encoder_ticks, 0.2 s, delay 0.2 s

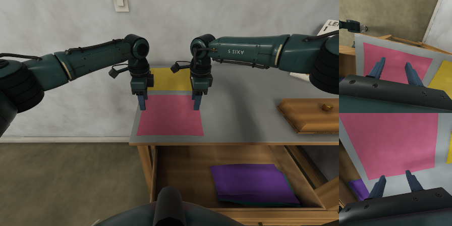R joints 101 16 -110 65 -73 80 -44, 568 -101 919, 0 0 -100, 100 0 0, 55. L joints 90 18 -91 65 91 -90 -43, 569 101 919, -1 1 -100, 100 0 -1, 55. Torso joints 352. Base. Head 0 43. Camera 112 0 1285, 73 0 -68, 0 -100 0
3197,2235,794,2793,1217,2953,1543,55,3077,2252,1014,2786,3082,1023,1555,55,352,0,0,2048,2048,2537

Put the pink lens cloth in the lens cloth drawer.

3157,2217,788,2743,1204,2931,1512,52,3045,2222,1008,2729,3062,1052,1534,53,352,0,0,2048,2048,2537
